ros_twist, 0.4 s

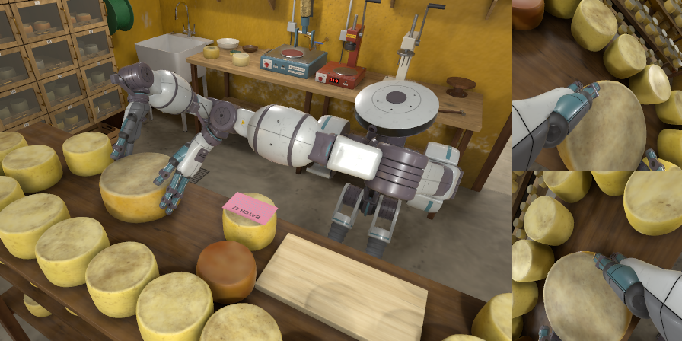R 605 -598 128, 31 88 -37, 36 -47 -81, 44, tips 72 128 92, 37 186 106, 5 198 114. L 609 -537 117, 4 -92 -39, -66 -31 68, 46, tips 72 -128 92, 37 -188 104, 6 -200 111. Camera 1208 92 694, -72 -38 -58, -49 87 4

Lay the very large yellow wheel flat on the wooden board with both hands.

right_twist: {linear: {x: 0.000, y: -0.001, z: 0.006}, angular: {x: 0.00, y: 0.00, z: 0.00}}
right_gripper: {position: 0.028}
right_thumb: {thumb_x: 0.000, thumb_y: 0.000, thumb_z: 0.000}
right_index: {index_x: 0.001, index_y: -0.011, index_z: 0.012}
right_middle: {middle_x: 0.002, middle_y: -0.016, middle_z: 0.014}
left_twist: {linear: {x: 0.000, y: 0.000, z: 0.004}, angular: {x: 0.00, y: 0.00, z: 0.00}}
left_gripper: {position: 0.029}
left_thumb: {thumb_x: 0.000, thumb_y: 0.000, thumb_z: 0.000}
left_index: {index_x: 0.002, index_y: 0.013, index_z: 0.012}
left_middle: {middle_x: 0.002, middle_y: 0.018, middle_z: 0.013}
